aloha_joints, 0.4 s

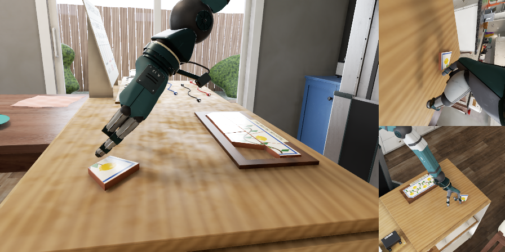R joints -20 91 56 -10 -66, 730 215 49, 53 -39 -75, 36 91 -22, 53, tips 15 0 124, 15 94 125, 6 44 74. Torso joints 936. Camera 726 674 203, -26 -92 -29, -96 26 3
[-0.345, 1.587, 0.975, -0.171, -1.152, 0.56, 0.015, 0.000, 0.124, 0.015, 0.094, 0.125, 0.006, 0.044, 0.074, 0.936]

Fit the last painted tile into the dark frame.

[-0.407, 1.526, 1.165, -0.300, -1.152, 0.56, 0.015, 0.000, 0.124, 0.015, 0.094, 0.125, 0.006, 0.044, 0.074, 0.936]
